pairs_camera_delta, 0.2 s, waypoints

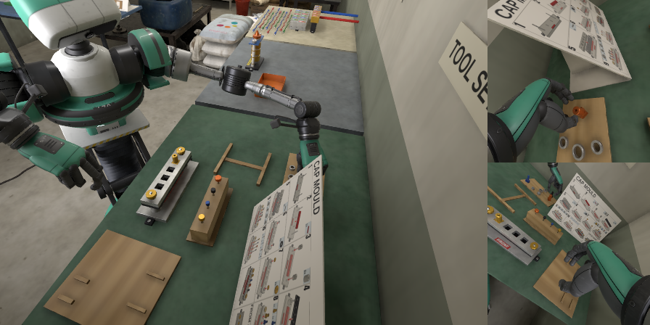R -363 42 608, -4 71 70, 99 13 -8, 39, tips 14 20 124, 24 74 125, 6 74 125, -10 40 66, -22 39 60. L 185 59 842, -4 73 69, -20 -68 71, 32, tips 15 -23 124, 24 -71 126, 6 -71 126, -10 -40 66, -21 -39 60. Base. Camera 702, 4 -72 -70

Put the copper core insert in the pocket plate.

R: position x=+0 y=+0 z=+1 grip=+1 thumb thumb_x=+0 thumb_y=+0 thumb_z=+0 index index_x=+0 index_y=+1 index_z=+0 middle middle_x=-1 middle_y=+0 middle_z=+0 ring ring_x=+0 ring_y=+1 ring_z=-1 little little_x=+0 little_y=+0 little_z=+0 | L: position x=+0 y=+7 z=+7 grip=+1 thumb thumb_x=+0 thumb_y=+0 thumb_z=+0 index index_x=+0 index_y=+0 index_z=+0 middle middle_x=+0 middle_y=+0 middle_z=+0 ring ring_x=+0 ring_y=+0 ring_z=+0 little little_x=+0 little_y=+0 little_z=+0 | base forward=+0 left=+0 turn_left=+0.0
